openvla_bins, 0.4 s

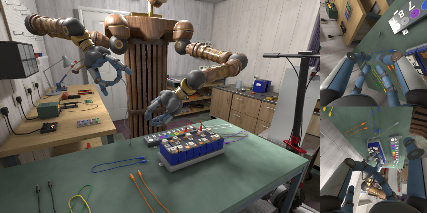R -201 -104 704, 58 80 17, 51 -51 69, 6, tips 0 -13 162, 116 0 177, 0 13 162, -116 0 177. L -42 60 765, -70 62 34, 61 28 75, 30, tips 0 25 179, 25 0 179, 0 -25 179, -25 0 179. Base. Camera 529, 1 -94 -33

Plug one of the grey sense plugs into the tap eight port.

130 93 114 98 99 107 0 128 128 128 128 128 128 128 128 128 128 128 128 128 128 128 128 128 128 39 128 128 128 128 128 128 128 128 128 128 128 128 128 128 128
